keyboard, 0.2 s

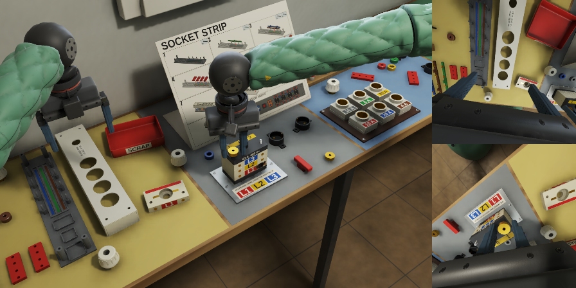R 7 641 687, 0 100 0, -98 0 -19, 33. L -314 546 650, 0 100 0, 89 0 46, 110. Camera 747, -3 67 74, 100 5 0

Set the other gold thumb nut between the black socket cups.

R> f1 e19 x21
